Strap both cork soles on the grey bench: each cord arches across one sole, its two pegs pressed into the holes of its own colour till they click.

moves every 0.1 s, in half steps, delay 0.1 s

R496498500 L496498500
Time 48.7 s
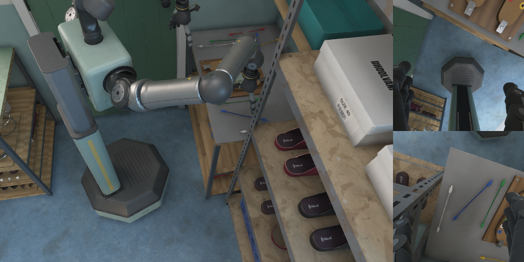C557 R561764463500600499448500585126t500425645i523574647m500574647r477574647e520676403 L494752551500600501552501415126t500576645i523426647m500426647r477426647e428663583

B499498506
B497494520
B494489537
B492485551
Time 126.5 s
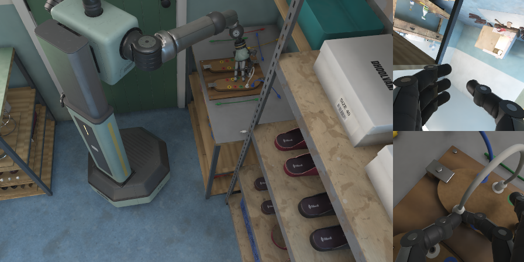C557 R585816550537580453435487425000t500495639i523578645m500510645r477589640e529718530 L329858523449507414583530453022t500521645i523481647m500481647r477481647e364779597

R497494514t500499500i500517491m500486492r500506495
R497488512t500485505i500520488m500508501r500512491
Rt500481507i500516489m500513503
R498494498t500485505i500511491m500513503r500510492
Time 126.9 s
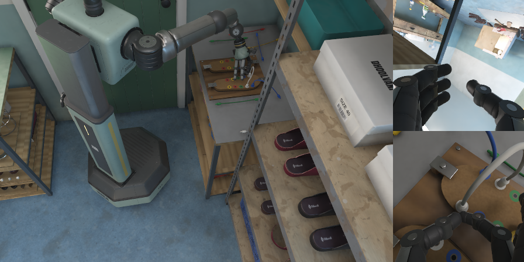C557 R584814553537581455436487424001t500490641i523594636m500509644r477594636e530716530 L329858523449506414583530453022t500521645i523481647m500481647r477481647e363779597

Ri500507494r500507494
Rt500496501r500504496
hold
hold
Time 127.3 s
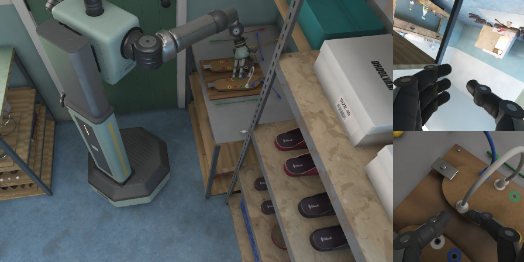C557 R584814552537582455436488424023t500479645i523602630m500520646r477602630e531715529 L329858523449506414583530453022t500521645i523481647m500481647r477481647e363779597

R498500496
hold
hold
hold
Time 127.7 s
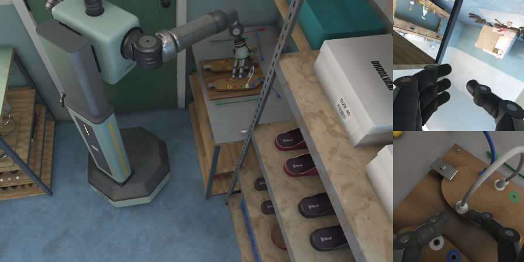C557 R584814552537582455436488424024t500479645i523602629m500520646r477602629e531715529 L329858523449506414583530453022t500521645i523481647m500481647r477481647e363779597

R507488484t500503500m500497500
R511478472t500505499i500499501m500493498r500499501
R509482478t500519493i500497503m500473488r500497503
Rt500502500i500501500m500499500r500501500
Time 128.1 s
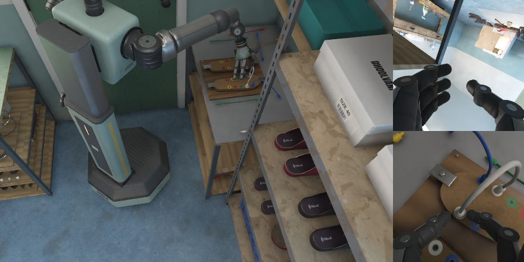C557 R586812549537582455436488424020t500480645i523602629m500518646r477602629e533713526 L329858523449506414583530453022t500521645i523481647m500481647r477481647e363779597

Rt500502501m500501503
R498498500t500501500i500499500m500500501r500499500
Rt500503499m500495499
Rt500505498i500499501m500492497r500499501
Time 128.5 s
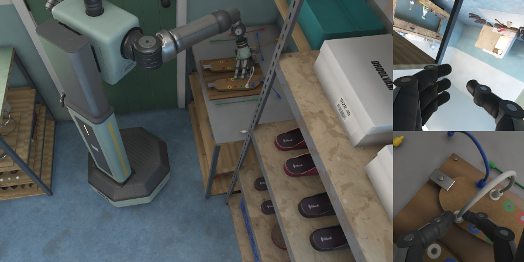C557 R586811549537582455436488424008t500486644i523600631m500511645r477600631e534712525 L329858523449506414583530453022t500521645i523481647m500481647r477481647e363779597

Rt500503499i500501499m500495498r500501499
Rm500496499
Ri500501499r500501499
Ri500499501r500499501
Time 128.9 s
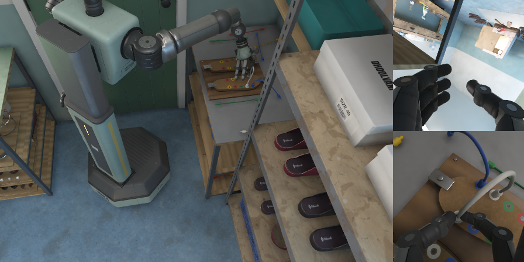C557 R586811548537582455436488424005t500488643i523599632m500510645r477599632e534712525 L329858523449506414583530453022t500521645i523481647m500481647r477481647e363779597

Ri500497502r500497502
Rt500503500i500498501r500498502
Rr500499500
R498502498i500499500m500495498r500499500
R498506496r500501499
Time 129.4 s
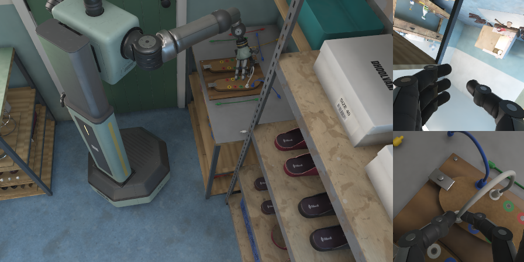C557 R586811548537582455436488424004t500488644i523597634m500510645r477596635e534712525 L329858523449506414583530453022t500521645i523481647m500481647r477481647e363779597

R498512496t500503499i500500501
R498516496i500501500
R498522496
R498524496i500501499
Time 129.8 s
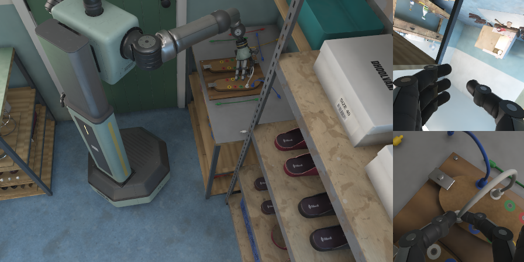C557 R586813549537581455435488425004t500489643i523597634m500510645r477596635e533714526 L329858523449506414583530453022t500521645i523481647m500481647r477481647e363779597

R498520496
hold
hold
R498510494t500501500i500504497m500494499r500504497
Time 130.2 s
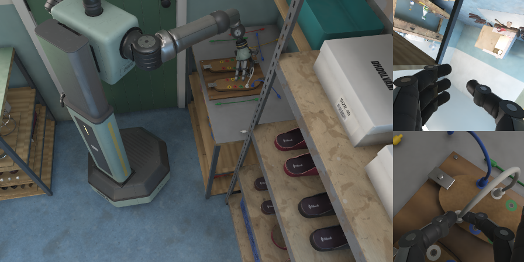C557 R586813549537581455435488425006t500488643i523596635m500512645r477597634e533714526 L329858523449506414583530453022t500521645i523481647m500481647r477481647e363779597

R498500496t500499500m500498500
R500496496t500496501i500504497m500502501
R498494496t500495501i500504496m500503501r500504496
R492474498502496502500t500493501i500504496m500506501r500503497
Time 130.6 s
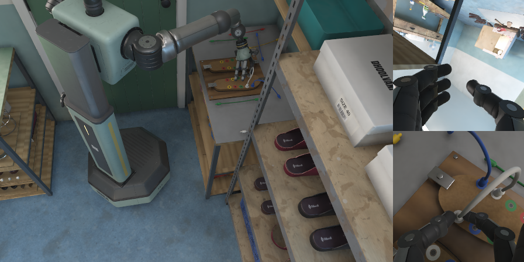C557 R586813548537582455436488424011t500485644i523599632m500514646r477600631e533713525 L329858523449506414583530453022t500521645i523481647m500481647r477481647e363779597

R486452497506488506500
R485432487511472516500t500497500m500503500
R481424475517458525500
R479424465523448527500
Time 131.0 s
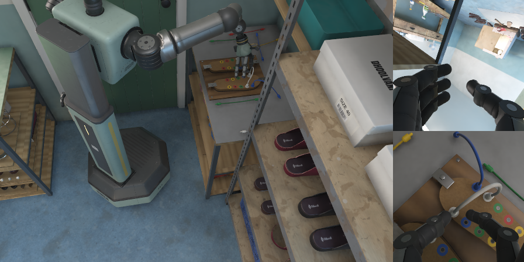C557 R583800547534589469453488413020t500480645i523602629m500518646r477602629e542698508 L329858523449506414583530453022t500521645i523481647m500481647r477481647e363779597

R482432461525444525500e539458330
R483442465523448521500
R487454471519456513500
R491466480516468509500
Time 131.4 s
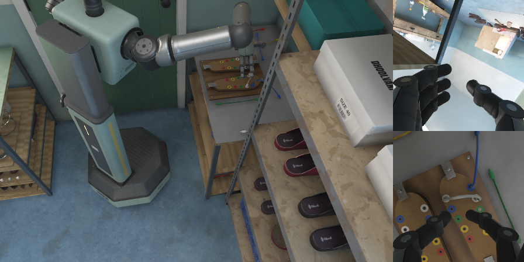C557 R579787540527596497491500400020t500481645i523602629m500518646r477603629e548692475 L329858522449506414583530453022t500521645i523481647m500481647r477481647e363779597

R493476486510480504500
R494486494504490502500
hold
R498498498500500500500
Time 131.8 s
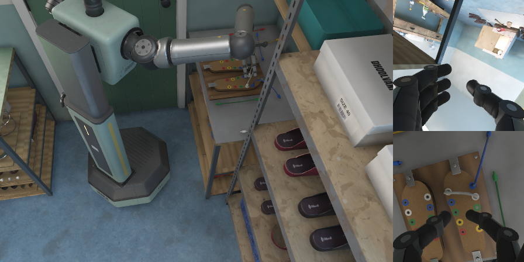C557 R579784538525597504500504400020t500481645i523602629m500518646r477603629e547692467 L329858523449506414583530453022t500521645i523481647m500481647r477481647e363779597

hold
R498498498502502500500t500498500m500502500
R498498498506512500500t500495500m500505500
R498496496512526499500
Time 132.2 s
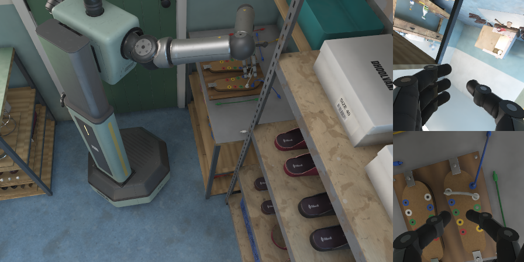C557 R579784538525597505497506400023t500479645i523602629m500520646r477603629e547693466 L329858523449506414583530453022t500521645i523481647m500481647r477481647e363779597

R500494494518544499500
R504492492524556499500
R511492488528564501500
R515492485528568501500
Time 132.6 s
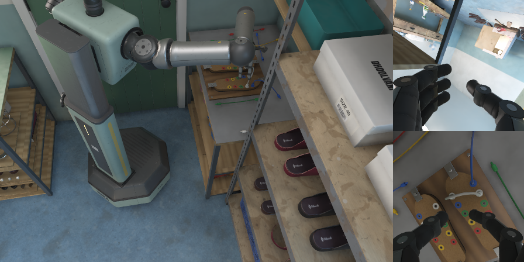C557 R580783537529595511459522412029t500476645i523602629m500523646r477603629e547696459 L329858523449506414583530453022t500521645i523481647m500481647r477481647e363779597

R517492485528568503500e497510476
R519492485528568505500e497508480
R523492483528568505500e497508482
R525494481526568505500
